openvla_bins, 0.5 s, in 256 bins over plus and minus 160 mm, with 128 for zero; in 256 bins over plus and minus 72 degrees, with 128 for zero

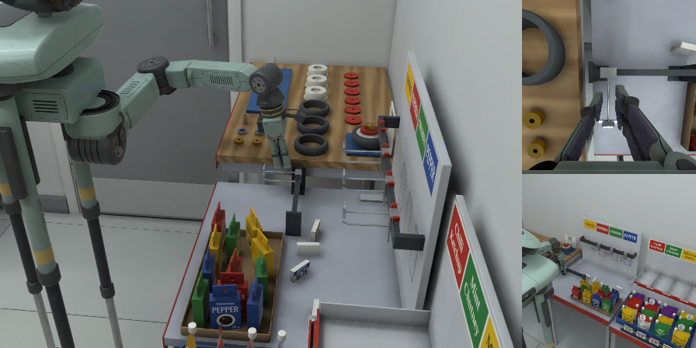R 62 -39 1601, 20 85 49, -12 52 -85, 20. Base. Camera 918, 0 -85 -52

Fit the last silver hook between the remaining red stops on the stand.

128 167 153 128 128 128 44 128 128 128
